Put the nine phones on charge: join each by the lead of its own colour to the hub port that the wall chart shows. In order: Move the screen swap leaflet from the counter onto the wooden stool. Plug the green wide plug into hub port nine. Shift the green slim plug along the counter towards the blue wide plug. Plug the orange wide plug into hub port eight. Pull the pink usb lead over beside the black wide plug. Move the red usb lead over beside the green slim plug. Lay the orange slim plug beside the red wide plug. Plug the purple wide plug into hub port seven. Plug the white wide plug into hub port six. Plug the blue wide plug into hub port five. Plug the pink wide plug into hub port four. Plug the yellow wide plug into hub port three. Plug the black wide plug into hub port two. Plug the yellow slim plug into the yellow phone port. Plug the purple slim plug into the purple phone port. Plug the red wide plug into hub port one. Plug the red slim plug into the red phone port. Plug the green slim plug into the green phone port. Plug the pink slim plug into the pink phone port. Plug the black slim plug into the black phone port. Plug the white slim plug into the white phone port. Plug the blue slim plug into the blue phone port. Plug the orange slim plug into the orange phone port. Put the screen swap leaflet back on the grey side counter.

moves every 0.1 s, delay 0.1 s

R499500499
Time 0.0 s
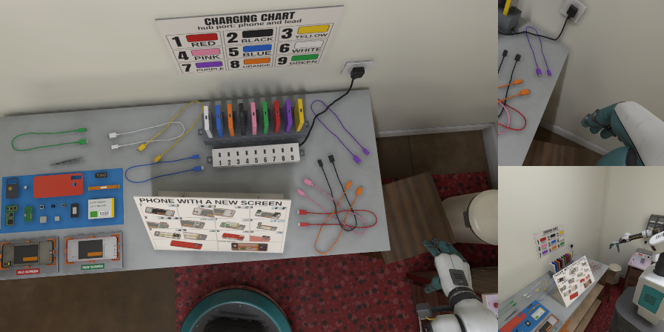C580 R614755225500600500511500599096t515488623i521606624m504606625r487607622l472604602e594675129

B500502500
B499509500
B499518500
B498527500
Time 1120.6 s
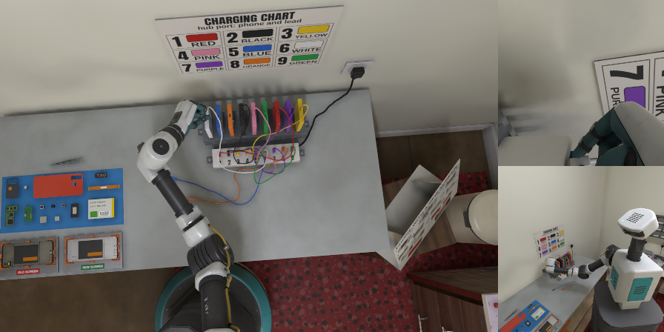C580 R466773334565574518493483598000t507542622i516560626m507545563r490543555l478542550e472755232

R500507497499498500500t515529485i507463479
R500506496498495499500t515526487i506466482
R500506496498494499500t516524489i506468484
R500505497497495499500t515522491i505470486
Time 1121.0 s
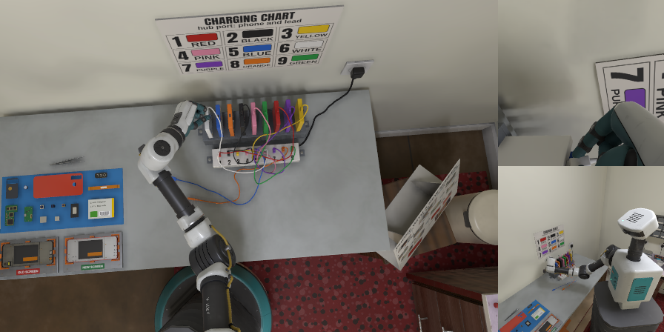C580 R466773334565574520488484598000t508542622i516560626m507545563r490543555l478542550e474755232

R500504498497497499500t515521491i505471487
R500504498497498499500t514521491i505472487
R500503498497499499500t513521491
R500503499497499499500t513520492i505473488
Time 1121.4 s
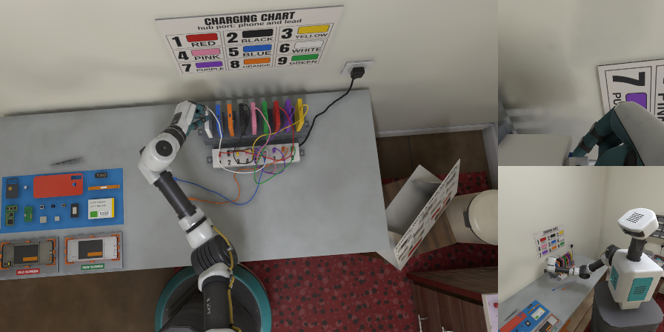C580 R466772334565573520484487598000t511540623i516560626m507545563r490543555l478542550e475755231

hold
R500504499499500500500
hold
Rt510522491i505475489
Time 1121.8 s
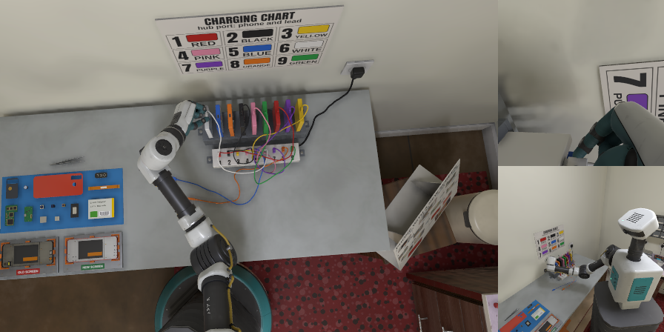C580 R466772334565573519484489598000t513538624i516559626m507545563r490543555l478542550e474755232

hold
hold
R499504499499500502500
R499503499499500504500
R499503500499500506500
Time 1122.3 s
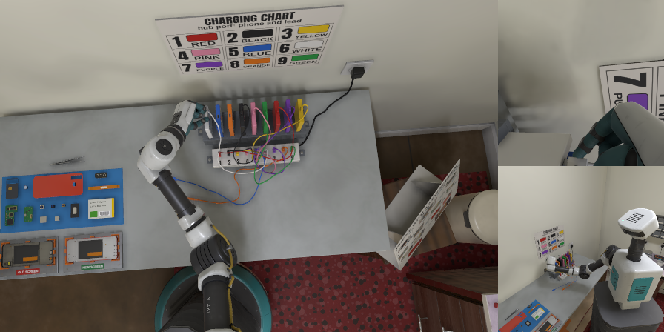C580 R466772334564575519484489598000t513538624i516559626m507545563r490543555l478542550e474755232

R499503499499500507500
R499503499499500508500
R500503499499500509500
R500503499499500510500
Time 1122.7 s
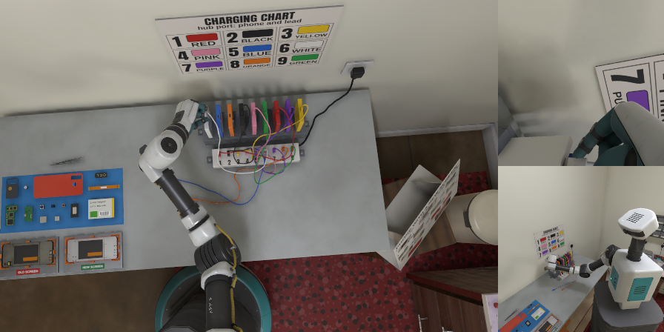C580 R465772334556581518485488598000t513538624i516559626m507545563r490543555l478542550e477755233

R500503499499500510500
R500503500499500510500
R500503500499500509500
R500503499499500509500
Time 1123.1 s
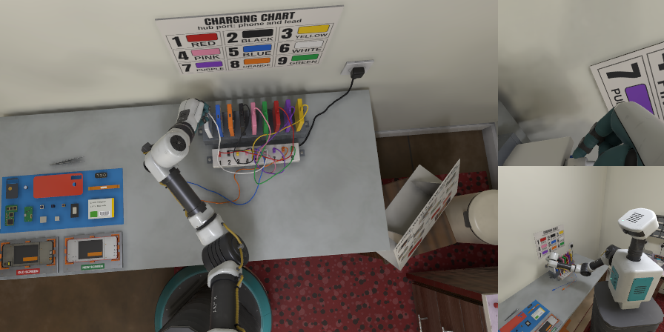C580 R466772334545588517487487598000t513538624i516559626m507545563r490543555l478542550e482754233

R500503499499500510500
R500503499499500509500
R499503499499500508500
R499504500500500506500
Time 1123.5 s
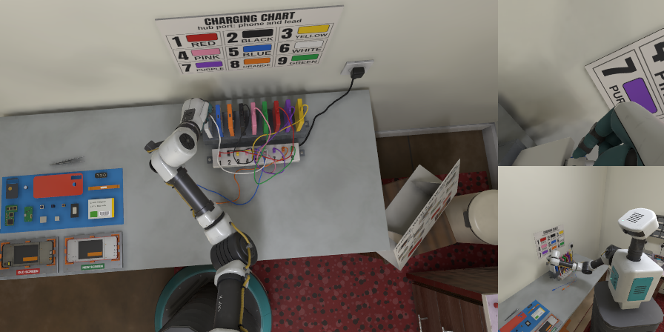C580 R466772334534593517488487598000t514538624i516559626m507545563r490543555l478542550e487754234

R499504500500500504500
hold
hold
Rt507522491
hold
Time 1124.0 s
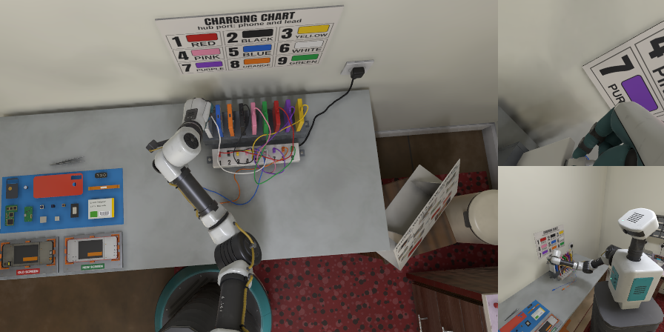C580 R466772334530594517489486598000t514538624i516559626m507545563r490543555l478542550e490753234

hold
R497504500499500499500t508532484i507466481l500499501
R496504500499501497500t509536481i509462478
R496504500499502496500t509536480
R496504500498501497500
R497504500497501498500i509462477
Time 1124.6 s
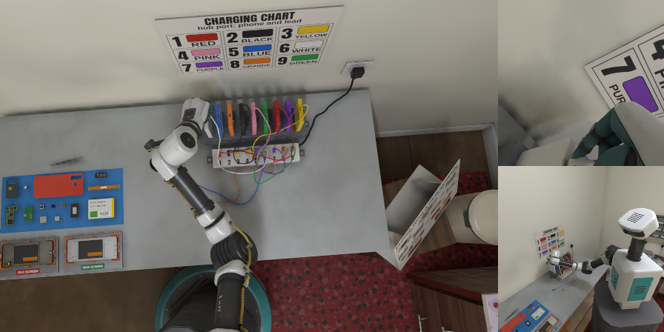C580 R466772334534593515490487599000t514538624i516558625m507545563r490543555l478541551e487753234

R498503500497501499500
R498503500497500500500
R498503500497500500500
hold
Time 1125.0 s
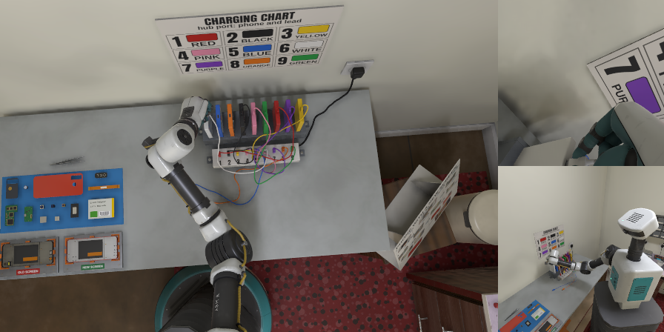C580 R465772334536593511491492599000t513538624i516559625m507545563r490543555l478541551e484752236

R498504499499500500500
hold
hold
hold
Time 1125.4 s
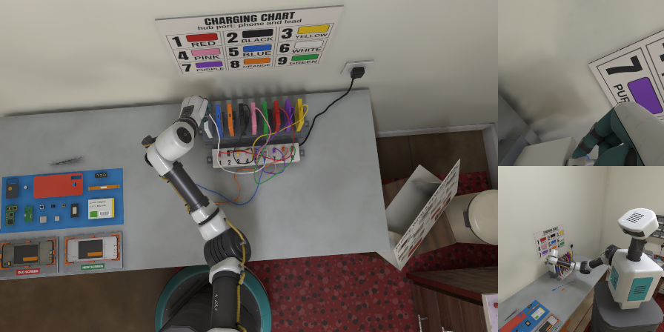C580 R465772334536593510491493599000t514539624i516559625m507545563r490543555l478541551e483752236

hold
R498505499499499500500
hold
R499506499499500501500
R499507499498502501500
hold
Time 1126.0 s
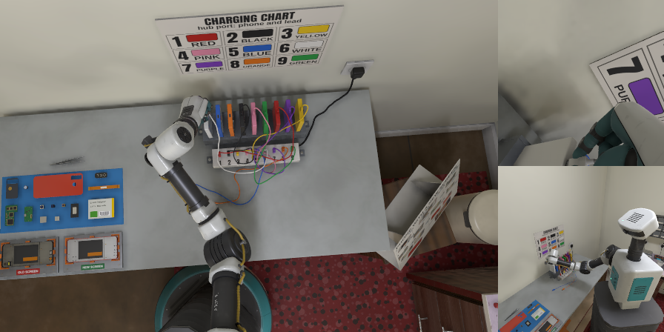C580 R465772334536593509491494599000t513539623i516559625m507545563r490543555l478541551e483751236

R498508498498499500500
hold
hold
hold
